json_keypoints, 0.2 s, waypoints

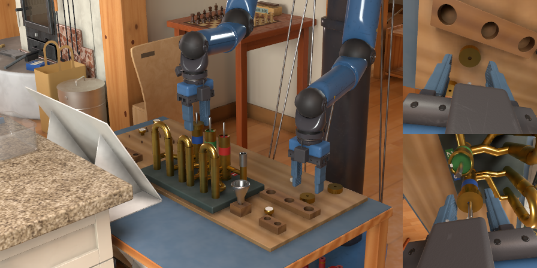R 548 2 167, 0 0 -100, 100 -1 0, 47. L 454 327 59, 0 0 -100, 14 -99 0, 56. Base. Camera 1668 1336 829, -60 -71 -37, -75 66 -3
{"right": {"points": [548.7, 1.5, 287.0, 514.7, 2.0, 167.2, 581.6, 1.0, 166.9]}, "left": {"points": [453.6, 327.9, 179.4, 459.6, 289.7, 59.5, 448.7, 365.3, 59.2]}, "base": [0.0, 0.0, 0.000]}

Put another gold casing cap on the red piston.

{"right": {"points": [548.7, 1.9, 287.0, 535.9, -3.9, 167.0, 560.5, 7.1, 166.9]}, "base": [-0.1, -0.1, 0.000]}
